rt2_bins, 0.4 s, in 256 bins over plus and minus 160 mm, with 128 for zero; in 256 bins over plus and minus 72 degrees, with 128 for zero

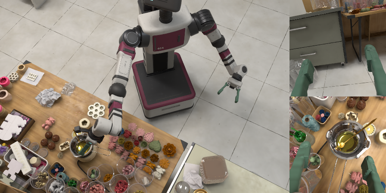R 529 -547 706, -6 -53 -85, -83 49 -25, 100. L 371 307 460, 71 -70 -7, -70 -71 9, 100. Camera 1061 -321 2018, -47 8 -88, 26 97 -5

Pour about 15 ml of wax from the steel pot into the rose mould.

0 129 132 116 142 122 130 102 128 128 128 128 128 128 0
